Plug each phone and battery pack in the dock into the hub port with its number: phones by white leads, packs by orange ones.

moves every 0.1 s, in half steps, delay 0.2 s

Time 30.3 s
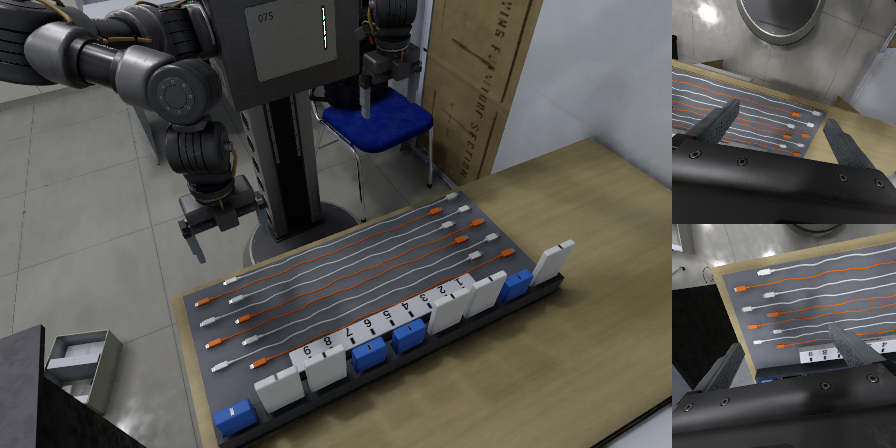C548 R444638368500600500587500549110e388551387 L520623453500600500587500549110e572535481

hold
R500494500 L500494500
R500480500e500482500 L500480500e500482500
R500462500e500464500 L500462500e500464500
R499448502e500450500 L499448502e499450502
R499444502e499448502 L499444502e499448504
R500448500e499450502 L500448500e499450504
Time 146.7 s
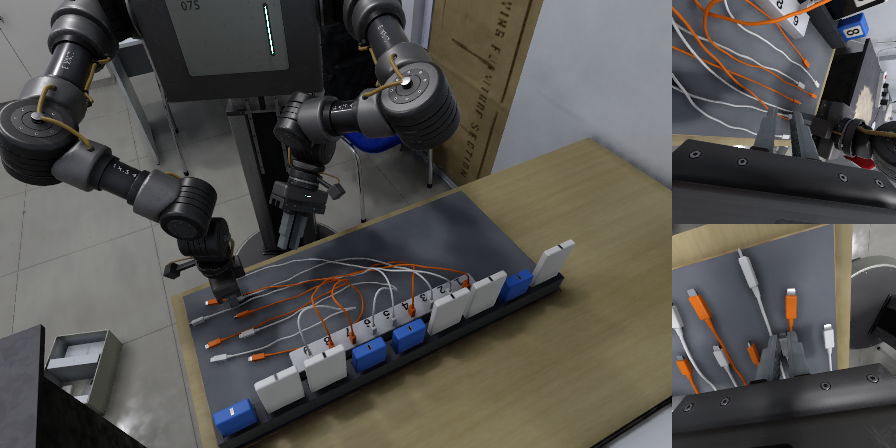C548 R431688370501600500457500590011e381584376 L464660384472574439431440459019e524581386

R496480501504502499500 L475488506e399444479
R496458503507504495500 L449476513e321408475
R501448506514508485500 L424472509e299410489
R500456512519512478500 L416482505e357454505
R509464515524514473500 L433510491e438504505
R516462511524514473500 L455524477e504530499
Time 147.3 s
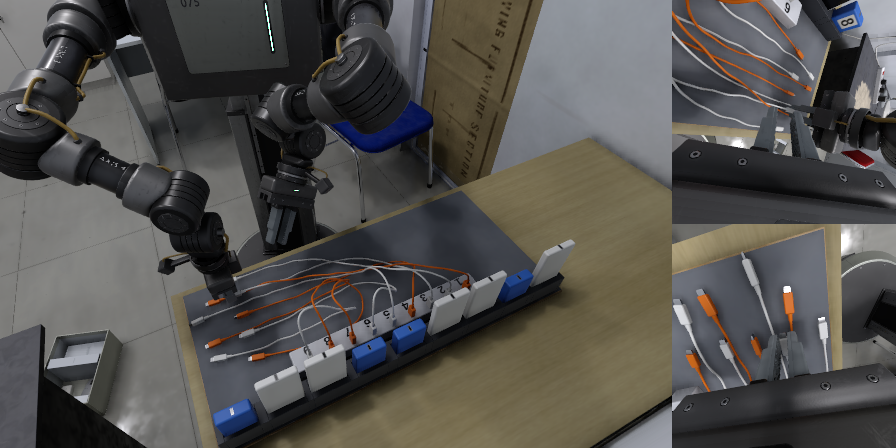C548 R431682370505600505459498591011e377580375 L455657386471574439431440459019e499568383

R515474516524512473500 L482530481
R515472514524512473500
R509476519526514473500
R509476519524514473500
R513480518523514472500
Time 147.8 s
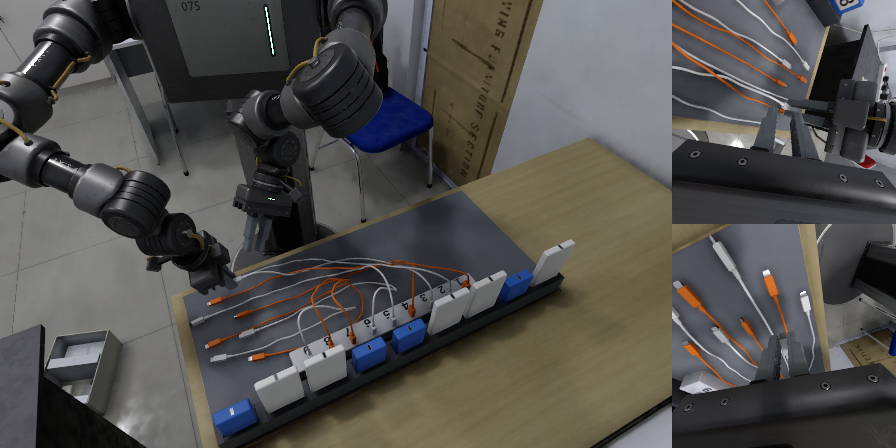C548 R434674374528594522468488594011e361582376 L446660383472574439431440459019e494572384

R515484516524514473500
R513486516524514473500
R513488516524514473500
R513490516524514473500
R512492512524514473500
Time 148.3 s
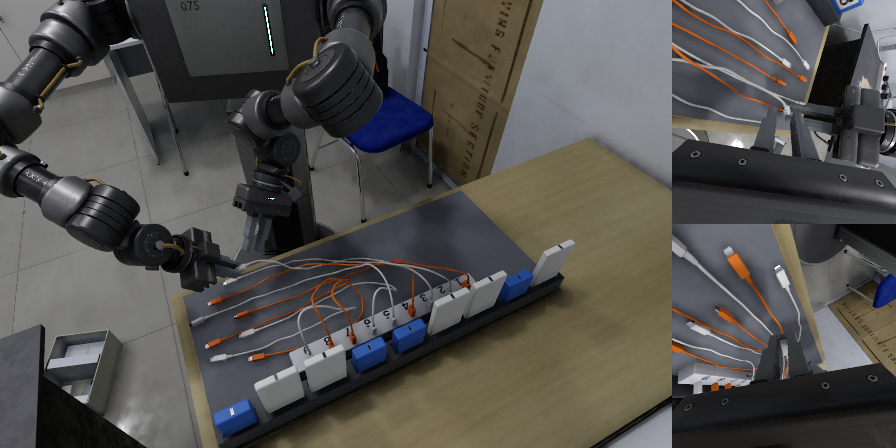C548 R437669378551579534475475594011e349590380 L445660383472574439431440459019e494572384

R512494508519510478500 L497504496
R509498506513508483500 L497510492
R507498505e494508503 L494516487
L495518485
R502498500 L493518485
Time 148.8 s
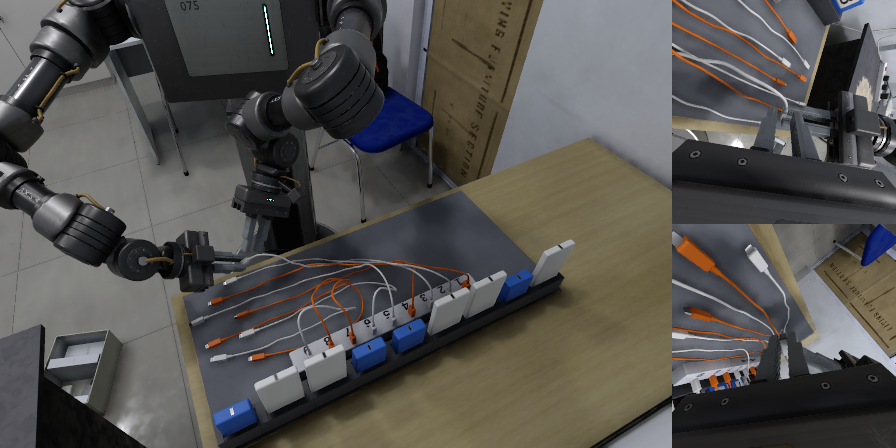C548 R440668381568561540478464591011e342599384 L445661383472574439431440459019e495573384

L496514489
hold
L498502498
hold
hold
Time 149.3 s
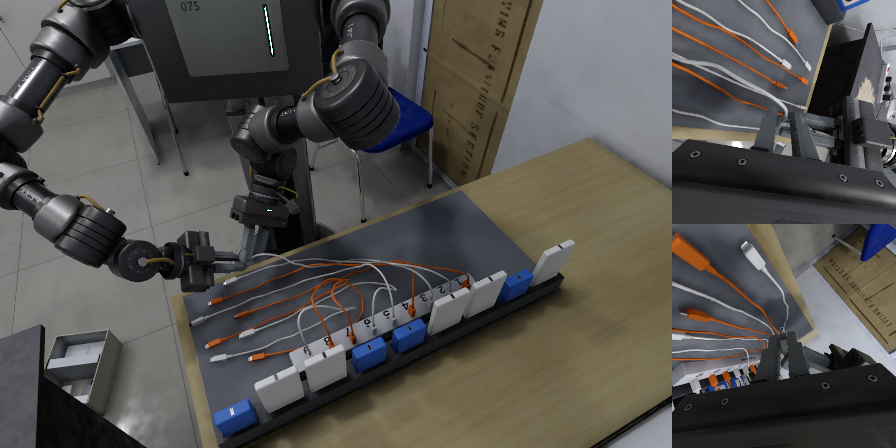C548 R440668381569560540479464591011e342599384 L443665379472574439431440459019e501578384

hold
L502500502500500500481
hold
hold
hold
L500500500
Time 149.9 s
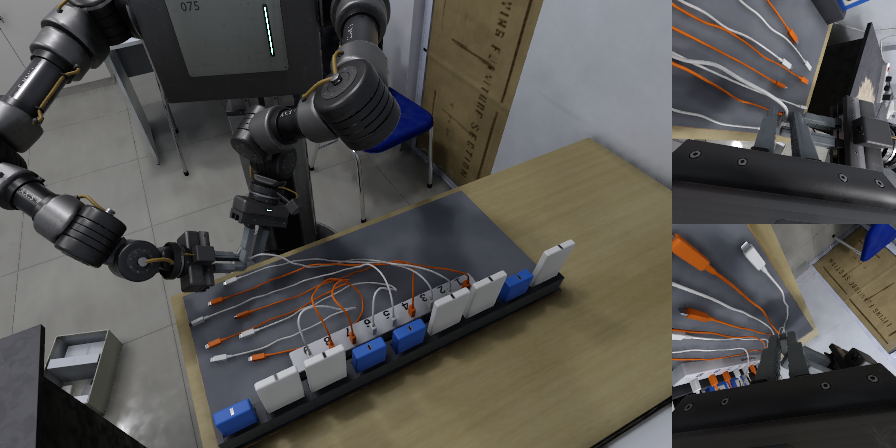C548 R440668381569560540479464591011e342599384 L443665380472574439431440459010e501578384

hold
R500500500500500500510
R500500500500500500509
hold
hold
R498498500
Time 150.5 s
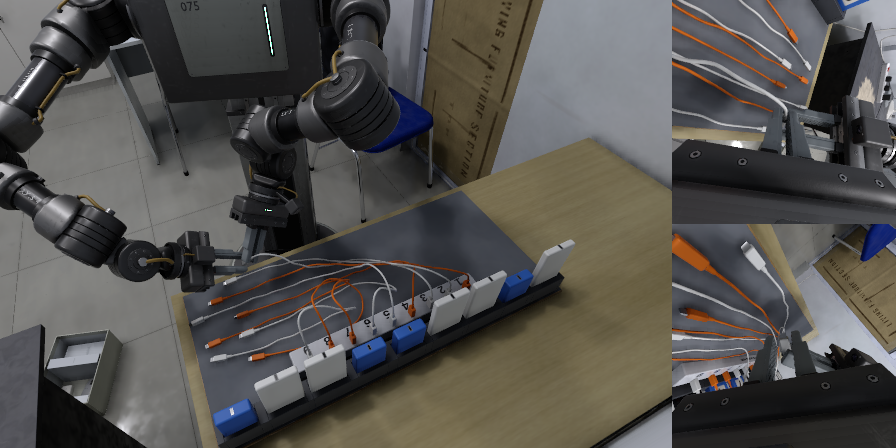C548 R440668381569560540479464591021e342599384 L443665380472574439431440459007e501578384

R487488494
R475476486 L502498498
R473476483497498505500 L515482479501500494500
R478484488492498512500 L533464458500500488500
R484490491489496516500 L561450444497498484500
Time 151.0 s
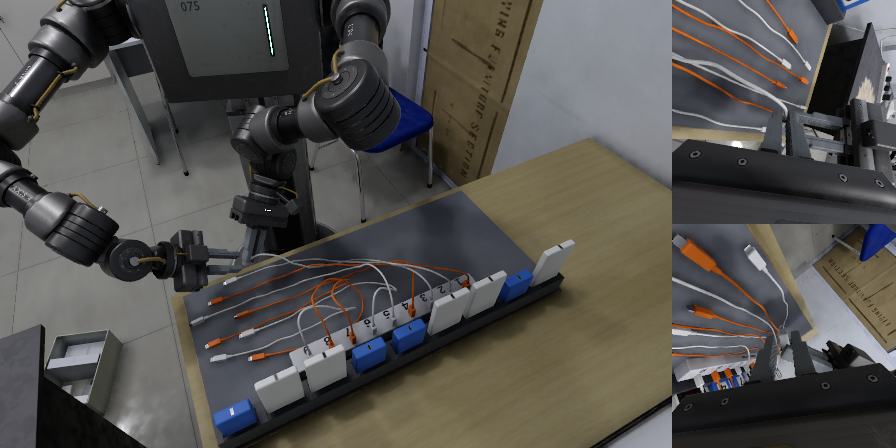C548 R437665379569560540479464591020e340597385 L444664379472574439431440459007e501578384

R486494492487496519500 L582446449497498482500
R488496492487496519500 L599446460497498480500
R487498494487496519500 L607452471498498480500e578438517
R485500495487496517500 L613458484498498480500e577444521
R485502495489496516500 L617464494499498482500e582454526
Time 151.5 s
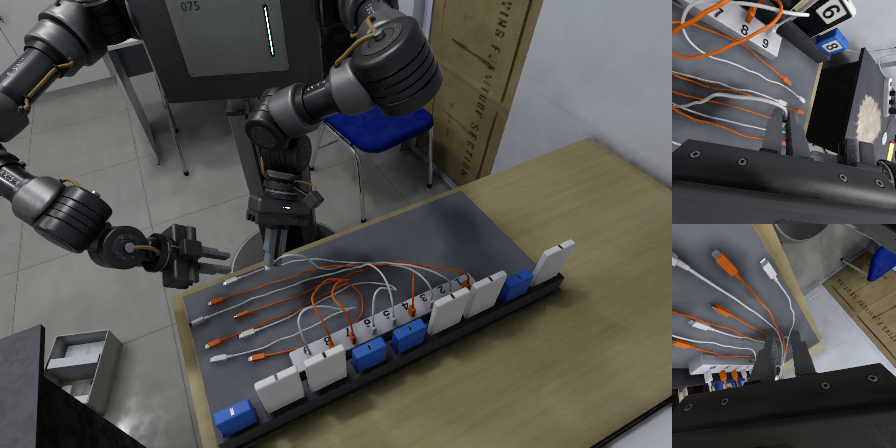C548 R433663377559572536481470593020e340590382 L461652368484576437424450459007e514564384

R486506492489498518500 L618470501497498482500e587464531
R487508494489498518500 L621474507497498482500e596474538
R489510496487496519500 L620478511497500484500e599482545
R487510494487496517500 L620480515497498484500
R487512494487496517500 L619484518499498484500
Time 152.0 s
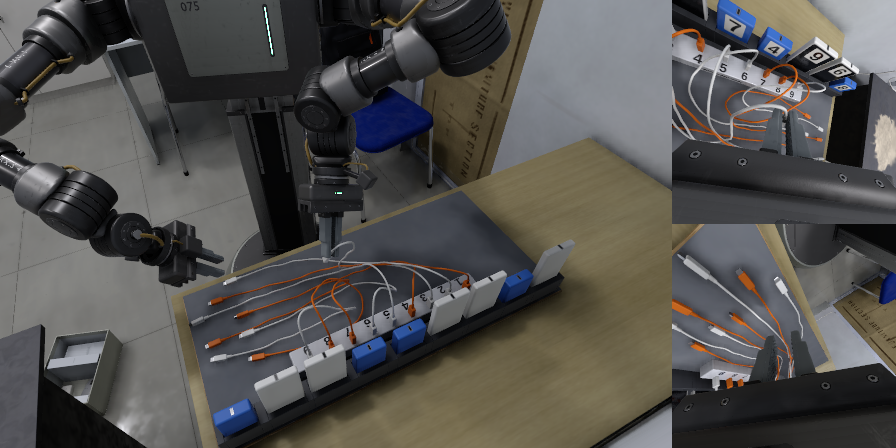C548 R429664375546584529482476596020e344584380 L490644367496576436417461459007e536554391

R487514494487496517500 L619486520499498484500
R489514496489496518500 L620488522497498484500
R489516498489496518500 L620490522498498486500
R489518498487496519500 L620492523498500486500e615526620
R489518498487496517500 L618492524497500484500e605532636
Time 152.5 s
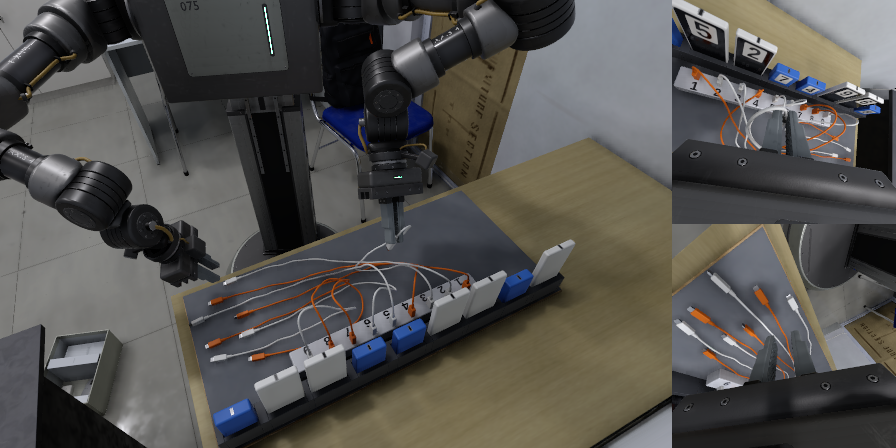C548 R426667374532592522482484597020e349580378 L520641371507575434413472459007e565554408

R489520498487498517500 L616492524497500484500e594542644
R489522496489498516500 L618494522497498484500e579546650
R491522497487496519500 L622496521497498482500
R493524497487496519500 L623500519497498482500
R496522499487496517500 L622500515497500480500
